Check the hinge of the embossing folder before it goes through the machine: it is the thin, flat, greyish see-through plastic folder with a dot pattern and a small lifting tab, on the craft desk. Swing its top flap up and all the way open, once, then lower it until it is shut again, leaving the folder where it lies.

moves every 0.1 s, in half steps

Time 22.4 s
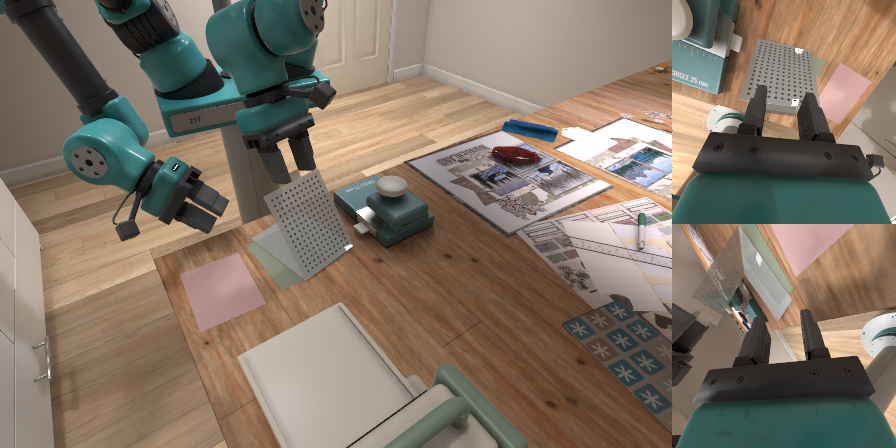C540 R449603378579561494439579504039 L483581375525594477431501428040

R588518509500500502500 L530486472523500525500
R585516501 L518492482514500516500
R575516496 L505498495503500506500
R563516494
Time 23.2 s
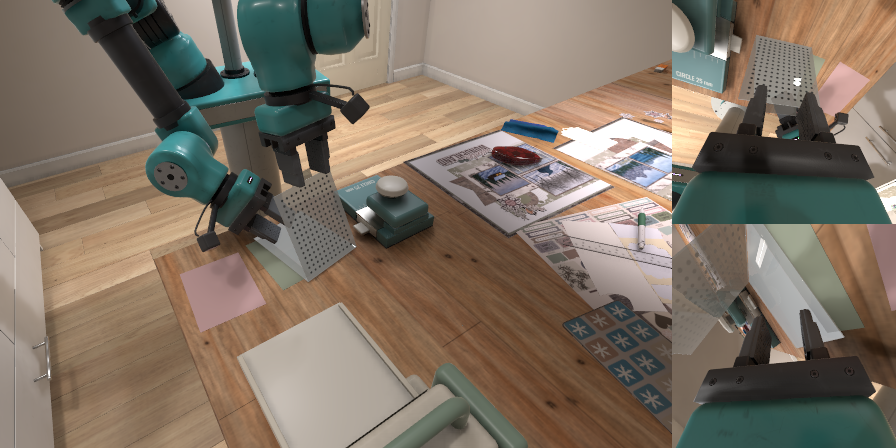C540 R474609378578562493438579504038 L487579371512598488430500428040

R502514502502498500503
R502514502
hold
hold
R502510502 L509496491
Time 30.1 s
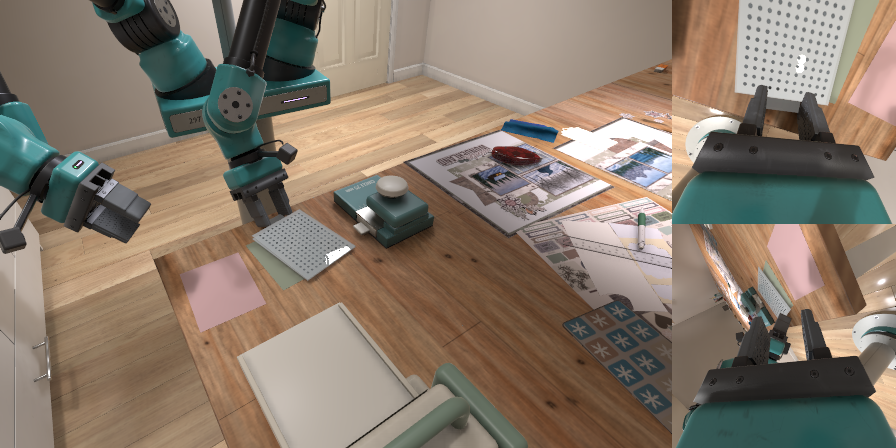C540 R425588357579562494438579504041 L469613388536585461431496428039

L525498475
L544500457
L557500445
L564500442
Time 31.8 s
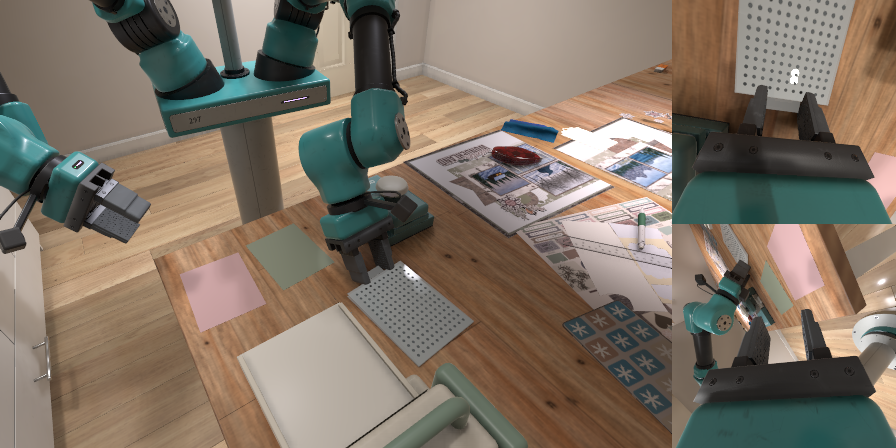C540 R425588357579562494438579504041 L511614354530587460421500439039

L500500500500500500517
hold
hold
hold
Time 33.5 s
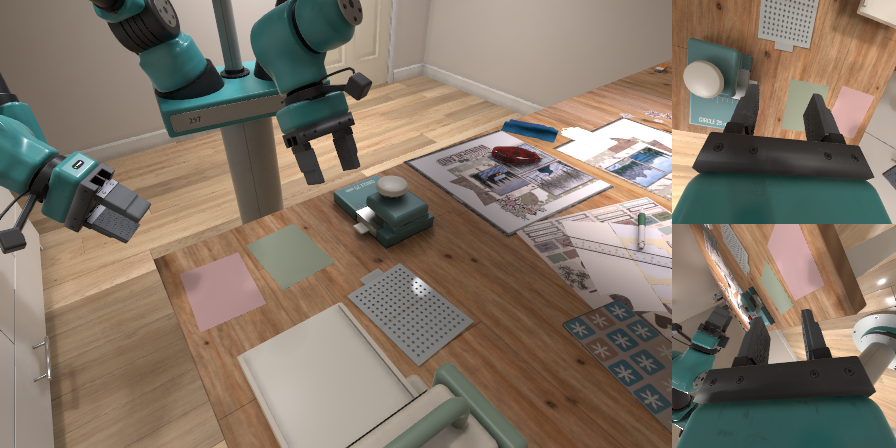C540 R425588357579562494438579504041 L497580373531586460421500439056

L488482513
hold
hold
hold
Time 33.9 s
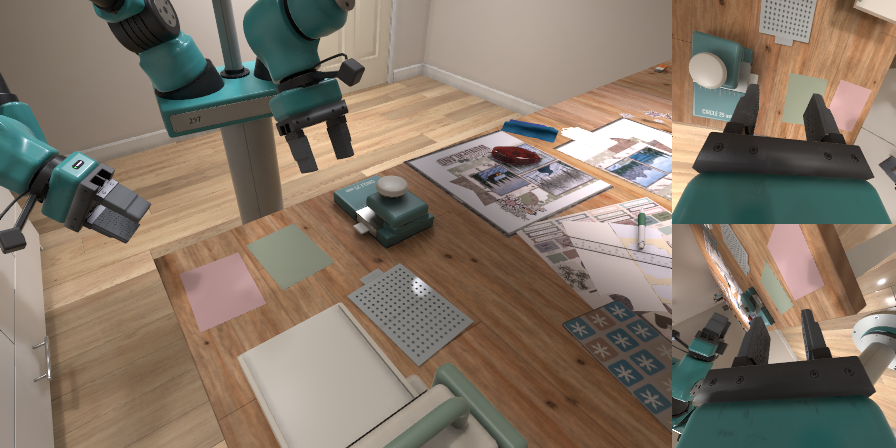C540 R425588357579562494438579504041 L494577376531587460421500439056

hold
hold
hold
hold
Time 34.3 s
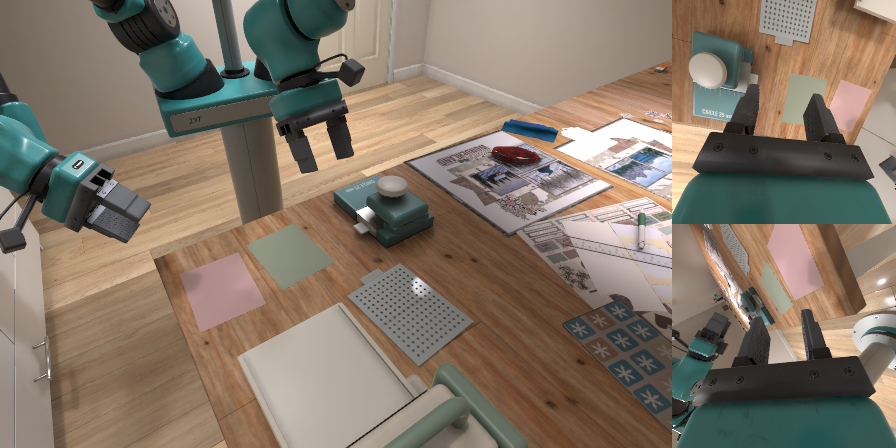C540 R425588357579562494438579504041 L494577376531587461421500439056

hold
hold
hold
hold
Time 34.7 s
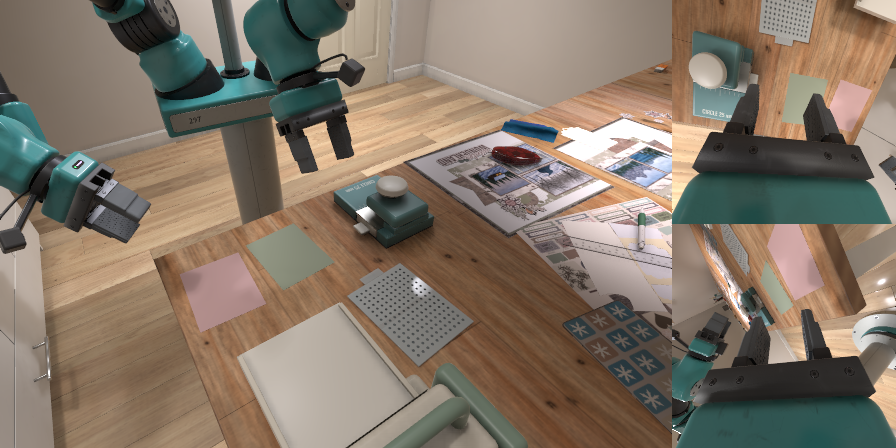C540 R425588357578562494438579504041 L494577376531587461421500439056

done
